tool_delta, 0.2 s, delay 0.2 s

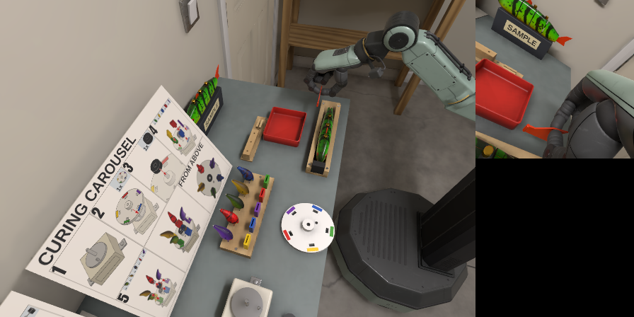R 215 590 672, -11 99 3, -88 -11 46, 0, tips 22 45 128, 25 63 131, 8 52 83, -13 50 74. Base. Camera 669, -5 80 59, 100 6 0

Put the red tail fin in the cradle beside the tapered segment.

R471463501497500500501t500502499i500498499m500500500r500500500 B500500500
